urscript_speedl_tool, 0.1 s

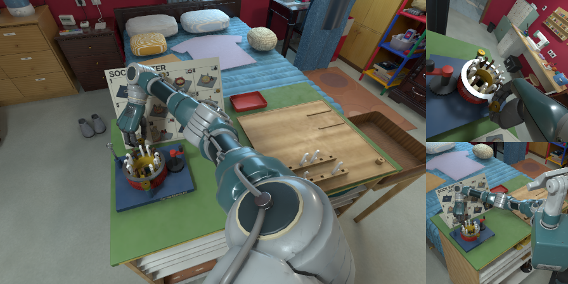R -257 551 503, -1 100 0, -39 0 -92, 18, tips 15 30 125, 23 63 125, 6 62 125, -10 43 56, -22 42 51. Base. Head -60 48. Camera 648, 0 74 67, 100 0 0

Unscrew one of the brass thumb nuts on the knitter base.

speedl(in_tool([0.000, 0.000, 0.000, -0.02, 0.01, 0.34]), a=5)
rq_move(244)
set_thumb([0.000, -0.090, 0.030])
set_index([0.000, 0.040, 0.020])
set_middle([0.000, 0.030, 0.020])
set_ring([0.000, 0.000, 0.000])
set_little([0.000, 0.000, 0.000])
set_base([0.000, 0.000, 0.00])
set_head([0.00, 0.00])
